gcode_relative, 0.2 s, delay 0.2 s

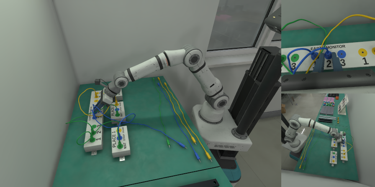R 786 220 872, 64 18 -74, 28 -96 0, 20. Base. Camera 471 822 1424, 9 -81 -59, -99 -10 -1

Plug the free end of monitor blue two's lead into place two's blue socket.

G91 G1 X-22.6 Y-2.9 Z40.0 A1.5 B5.4 C-2.3 S19.6
